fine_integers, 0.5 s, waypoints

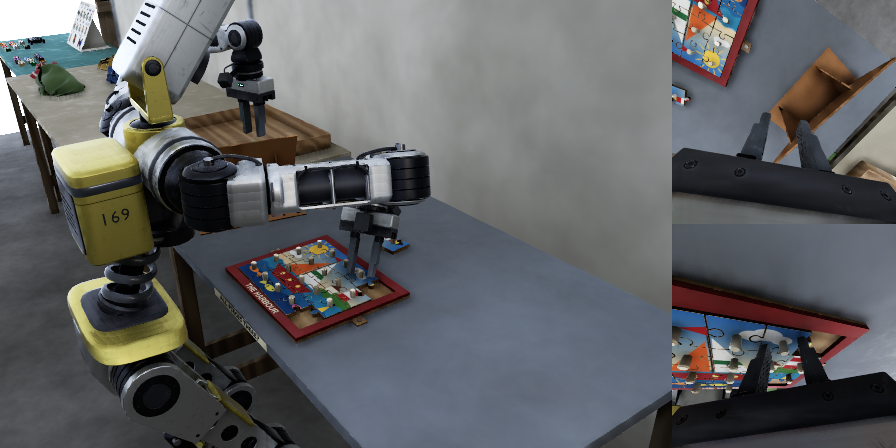R 372 -130 830, -42 -27 -87, 55 -84 0, 34. L 324 224 1050, 0 0 -100, -29 96 0, 34. Base. Camera -244 -1065 1486, 46 77 -44, 85 -53 -4
37236,-13021,83009,27826,8261,-7434,3414,32416,22413,104960,-4635,31052,32,3410,0,0,0

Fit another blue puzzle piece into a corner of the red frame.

39479,-11736,86956,30276,3357,-5757,3414,32390,22415,104976,-4637,31051,35,3411,2,0,0
